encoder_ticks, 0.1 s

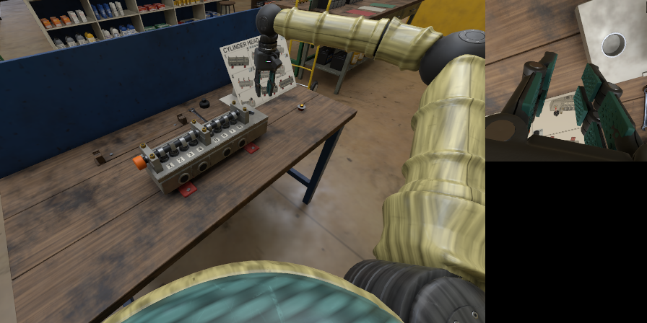R joints 115 55 69 89 -76 -90 47, 800 -402 174, 0 0 -100, 25 97 0, 33. Torso joints 583. Base. Camera 124 -32 572, 63 -26 -73, -38 -92 0
3358,2670,2830,3065,1185,1029,2580,33,583,0,0,2048

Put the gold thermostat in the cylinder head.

3340,2686,2838,3042,1168,1024,2358,33,583,0,0,2048
